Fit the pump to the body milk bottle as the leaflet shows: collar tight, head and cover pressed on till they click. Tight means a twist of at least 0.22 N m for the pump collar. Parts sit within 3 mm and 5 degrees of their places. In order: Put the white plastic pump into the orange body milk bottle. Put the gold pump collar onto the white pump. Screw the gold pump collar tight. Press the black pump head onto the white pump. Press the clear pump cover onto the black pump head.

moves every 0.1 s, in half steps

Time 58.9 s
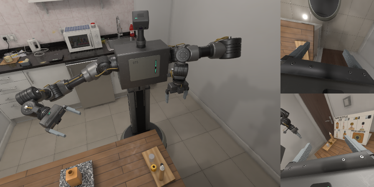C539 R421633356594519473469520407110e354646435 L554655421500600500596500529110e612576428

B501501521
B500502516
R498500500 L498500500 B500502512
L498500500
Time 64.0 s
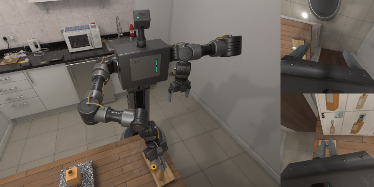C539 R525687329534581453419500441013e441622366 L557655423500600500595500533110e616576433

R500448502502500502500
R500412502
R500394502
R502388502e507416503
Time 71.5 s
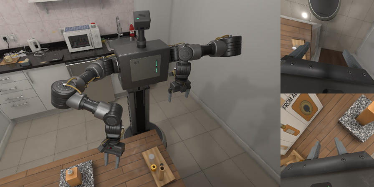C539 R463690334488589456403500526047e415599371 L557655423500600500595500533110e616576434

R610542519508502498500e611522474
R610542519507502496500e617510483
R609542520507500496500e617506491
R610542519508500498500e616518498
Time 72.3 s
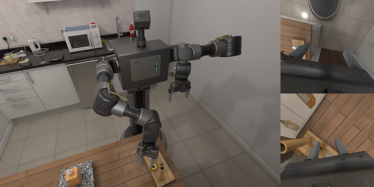C539 R506707341489593465404499528047e461609368 L557656423500600500595500533110e616576434

R564524513503500497500
R545516509
R521508504502500500500
hold
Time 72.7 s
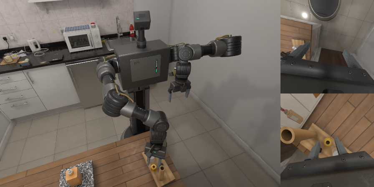C539 R514710343490594467404500528047e470613371 L557655423500600500595500533110e616576434

hold
R500500500
hold
hold
R500518500
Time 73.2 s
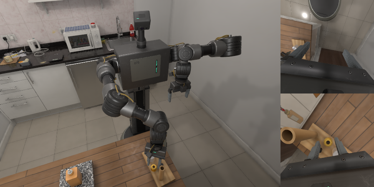C539 R514710343490594467404500528047e470613371 L557655423500600500595500533110e616576434

R500534500
R500540500
R500536498
R500528500
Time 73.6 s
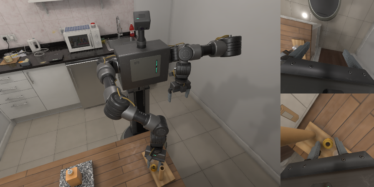C539 R514718343490594468404500528047e471618371 L557655423500600500595500533110e616576434

R500522500
R500512500
hold
hold
R500500502500500500478
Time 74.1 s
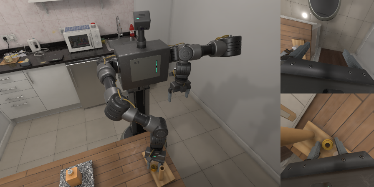C539 R514720342490594467404500528047e471621371 L557655423500600500595500533110e616576434

hold
R500502500
hold
hold
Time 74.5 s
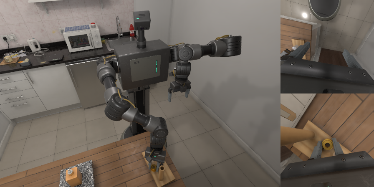C539 R515720343490594467404500528034e471621371 L557655423500600500595500533110e616576434

hold
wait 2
R500474500
R496446501
R481414498500494500500
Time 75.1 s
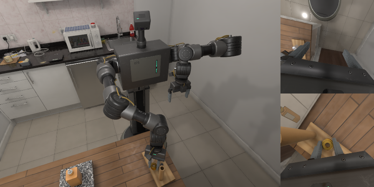C539 R514713343490594467404500528034e470617371 L557656423500600500595500533110e616576434

R456402497500488500500e437416485
R421416492500476500500
R389442489500466500500
R372464487502460500500
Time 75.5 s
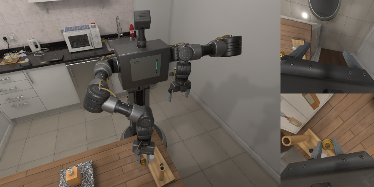C539 R500699341495594465401500513034e451603367 L557656423500600500595500533110e616576434

R370466485502460500500
R372466487500460500500
R375466488500460500500e342474534
R373466490500460500500
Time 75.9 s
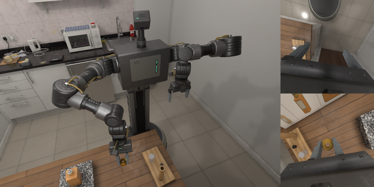C539 R471691338507594466402500481034e418597370 L557656423500600500595500533110e616576434

R371466489500460500500
R373468488500460500500
R370468487500460502500e365520576
R371466489500460502500
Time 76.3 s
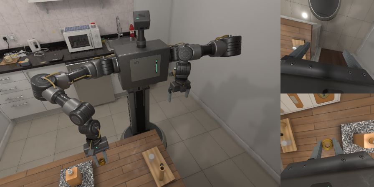C539 R445684335516594469411500454034e388598384 L556655423500600500595500533110e616576434

R371466489500460500500
R373466488500460500500
R377468490500460500500
R390472493500464502500
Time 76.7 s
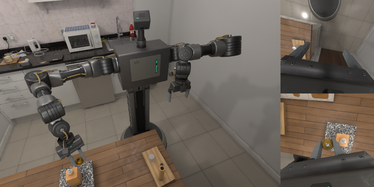C539 R419678333524594475427501432034e369602399 L557655423500600500595500533110e616576434

R410476493500470502500
R433482494500478502500
R456488495500486502500
R477494499
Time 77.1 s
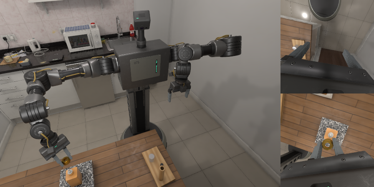C539 R406674332527594479437500422034e366602404 L557655423500600500595500533110e616576434

R492498500498498500500
R500500500
R502500500500500500500e502490500
Re503490497
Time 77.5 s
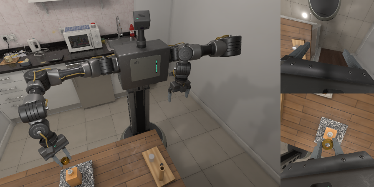C539 R406675332527594479438500422034e365602404 L556655423500600500595500533110e616576434

hold
R500498500
hold
hold
hold
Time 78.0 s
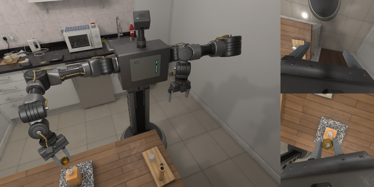C539 R406674332527594479438500422034e366601404 L557655423500600500595500533110e616576434

R503502495
R506506490
R509512484
R512516479e516510478
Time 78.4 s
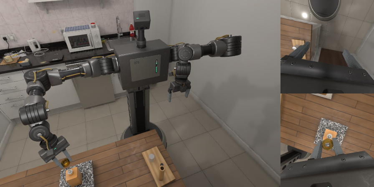C539 R407676330527594479438500422034e367601402 L557655423500600500595500533110e616576434

R511522477
R510524479
R509526484
R506526490
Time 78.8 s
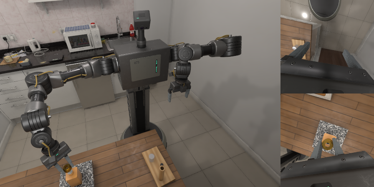C539 R409681326527594479438500422034e370603398 L557655423500600500595500533110e616576434

R503526497
R500524500
R500520500
R500516500
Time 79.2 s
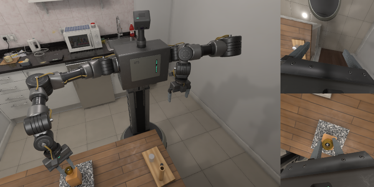C539 R410686325527594479438500422034e371605397 L557655423500600500595500533110e616576434

R500512500
R500508500
R500506500
R500506500
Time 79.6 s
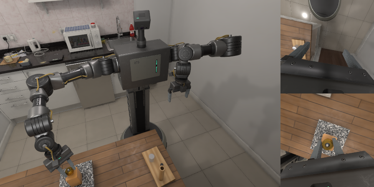C539 R410687325527594479438500422034e371606397 L557655423500600500595500533110e616576434

hold
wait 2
R500502500
R502500500
hold
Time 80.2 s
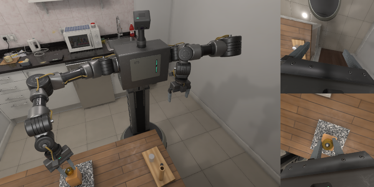C539 R410687325527594479438500422034e371606397 L557655423500600500595500533110e616576434

R504502499
R502502502
R500500502
hold
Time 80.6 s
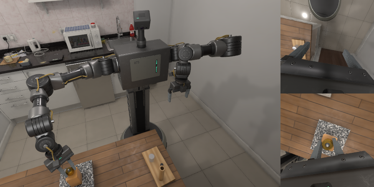C539 R410688325526594479438500422034e371606396 L557655423500600500595500533110e616576434

R498500500
R498500498
R500500498
R502502500
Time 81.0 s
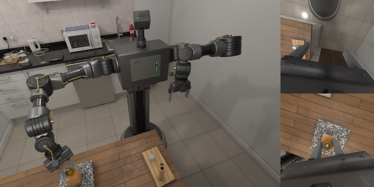C539 R410688325527594479438500422034e371606396 L557655423500600500595500533110e616576434

hold
hold
R500502500500530500500
R498502498500562500500
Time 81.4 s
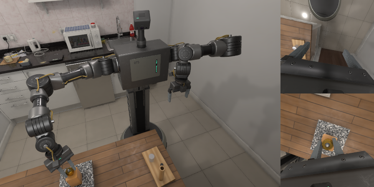C539 R410688325525594477432500426034e371606397 L557655423500600500595500533110e616576434

R495502497500580500500
R493502497500586500500
R495502497500594500500e515494484
R494502499500600500500
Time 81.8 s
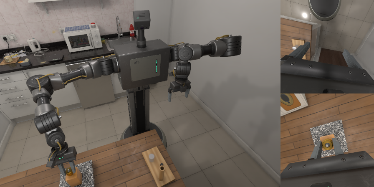C539 R409688325508594467403500477034e371607397 L557655423500600500595500533110e616576434

R494502499500602500500
R494502501500602500500
R495502503500604500500e560488448
R495504503500604500500e570480446
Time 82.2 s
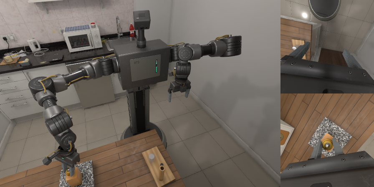C539 R407688325484594470412500547034e380605388 L557655423500600500595500533110e616576434

R495504505500604500500e578472446
R495502505500600500500e576476453
R497504507500598500500e575478459
R499504506500594500500e576482463
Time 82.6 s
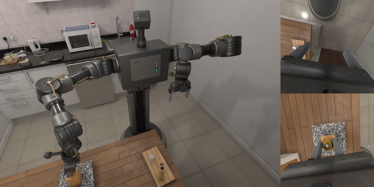C539 R406688326468594487463500593034e396600378 L557655423500600500595500533110e616576434

R499502506500586500500e567492469
R499504506500576500514e556498476
R501502504500548500511
R500502502500520500500
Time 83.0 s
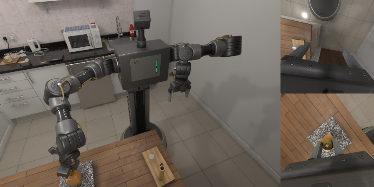C539 R406688327466594505513500599036e407599373 L557655423500600500595500533110e616576434

hold
R500500500500494498500
R502500498500460490500
R503500495500426480500
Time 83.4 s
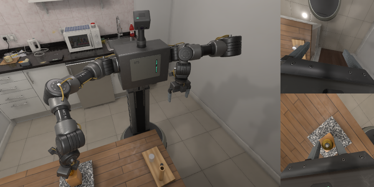C539 R407689327468595502505499600045e405599374 L557655423500600500595500533110e616576434

R503500497503408475500
R504500499507402476500
R506502499511400477500
R506502499516402480500e465514520
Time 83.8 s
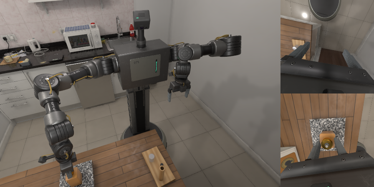C539 R407689326487599491442499581045e391597382 L556655423500600500595500533110e616576434

R506502501519404484500
R505502503519400486500
R503500503513392493500e509502494
R500500502506384499500
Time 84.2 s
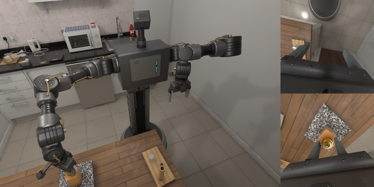C539 R408689326500600500403500523045e390599382 L557655423500600500595500533110e616576434

R500500502500378500500e498504500
R500498500500378500500
R500500500500378500500e498504500
R502500500500378500500
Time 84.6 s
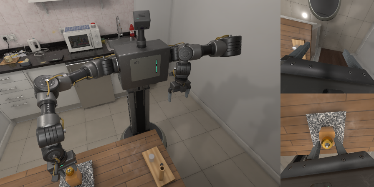C539 R408689326500600500419500442045e391599381 L557655423500600500595500533110e616576434

R500500500500378500500e498504500
R500498500500378500500
R500500500500378500500e500500500
R500500500500386500484
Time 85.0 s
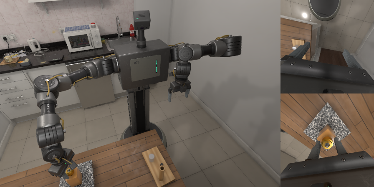C539 R408689326500600500491500400045e391599382 L557655423500600500595500533110e616576434

R500500502500424500500
R500498500500468500500
hold
R500500500500508500500
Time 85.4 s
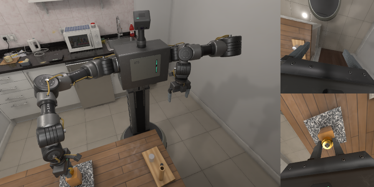C539 R408689326500600500525500403035e391598382 L557655423500600500595500533110e616576434

R500500500500550500500
R500500500500596500500
R500500500500620500500
R500500500500624500500
